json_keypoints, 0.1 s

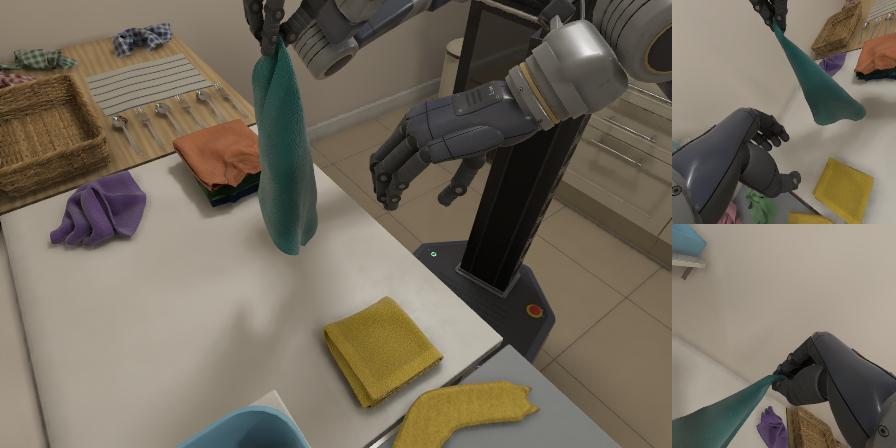R 588 -157 1217, 41 -26 -87, 85 -23 47, 0, tips 17 39 125, 22 51 126, 4 45 125, -13 47 121, -28 49 110. L 577 43 1109, 9 -14 -99, -57 80 -17, 45, tips 15 -17 124, 21 -77 126, 4 -77 125, -13 -78 122, -27 -80 109. Base. Camera 905 205 1415, -53 -46 -71, -65 76 0
{"right": {"points": [538.4, -126.6, 1322.0, 579.3, -155.2, 1212.4, 596.3, -159.7, 1221.7], "thumb": [16.7, 39.1, 124.6], "index": [21.8, 51.0, 125.9], "middle": [4.4, 45.3, 124.7], "ring": [-12.9, 47.2, 121.1], "little": [-28.0, 49.2, 109.6]}, "left": {"points": [566.0, 59.6, 1227.0, 558.8, 69.5, 1103.2, 596.0, 17.0, 1114.1], "thumb": [14.8, -16.9, 124.2], "index": [21.1, -76.9, 125.5], "middle": [4.0, -77.3, 125.1], "ring": [-12.8, -77.7, 121.6], "little": [-27.3, -79.5, 109.4]}, "base": [0.0, 0.0, 0.000]}

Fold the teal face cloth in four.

{"right": {"points": [538.2, -126.5, 1322.2, 579.1, -155.1, 1212.6, 596.1, -159.6, 1221.9], "thumb": [21.5, 83.5, 96.6], "index": [18.0, 22.4, 110.7], "middle": [5.4, 33.6, 117.1], "ring": [-12.9, 47.1, 121.1], "little": [-27.5, 49.9, 109.5]}, "left": {"points": [550.8, 58.8, 1225.7, 550.3, 75.4, 1102.5, 584.8, 21.1, 1112.2], "index": [21.3, -77.2, 125.7], "middle": [3.8, -77.2, 125.2], "ring": [-13.3, -78.1, 122.4]}}
